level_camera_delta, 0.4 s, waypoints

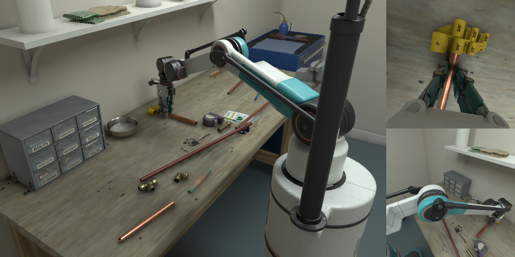R -147 761 1545, -5 100 4, 59 0 80, 21. Camera 786, -1 49 87, 100 1 0

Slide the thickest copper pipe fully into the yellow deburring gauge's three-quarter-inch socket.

R494500505500500500479
